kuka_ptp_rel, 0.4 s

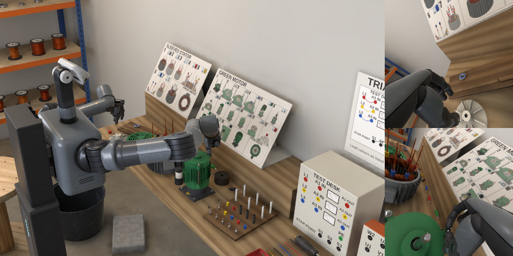R joints 95 68 -97 108 91 -36 17, 620 -104 183, 0 -1 -100, 71 71 -1, 0, tips 17 35 108, 25 55 109, 6 44 66, -13 41 59. L joints -15 55 13 124 27 -86 60, 452 506 119, 0 -1 -100, -70 -72 1, 36, tips 17 -20 123, 26 -73 125, 6 -73 125, -13 -40 67. Torso joints 610. Base. Camera -402 -1595 1292, 46 74 -48, 85 -53 0

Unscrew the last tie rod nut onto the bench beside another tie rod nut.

R: PTP_REL {A1 -7.82, A2 -8.04, A3 15.05, A4 -18.91, A5 30.05, A6 -20.06, A7 -57.10}
R: SET_middle({middle_x 0.0, middle_y 0.0, middle_z -2.3})
R: SET_ring({ring_x 0.0, ring_y 0.6, ring_z -1.1})
L: PTP_REL {A1 -0.04, A2 -0.01, A3 0.13, A4 -0.04, A5 0.10, A6 0.04, A7 -0.09}
L: GRIP(36.4)
